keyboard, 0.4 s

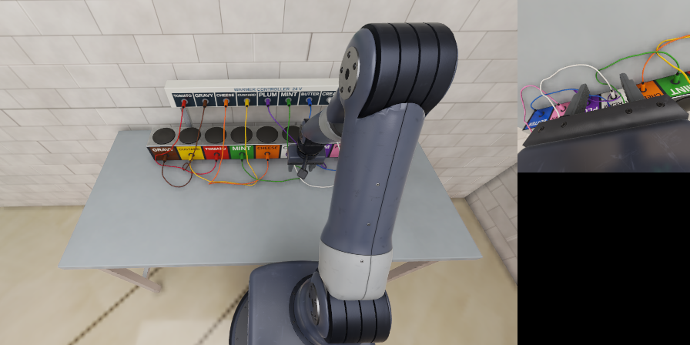R 145 652 477, 0 98 20, -100 0 -1, 60. Base. Head 0 55. Camera 1571, 0 82 57, 100 0 0

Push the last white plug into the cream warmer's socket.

> d1 r53 s72
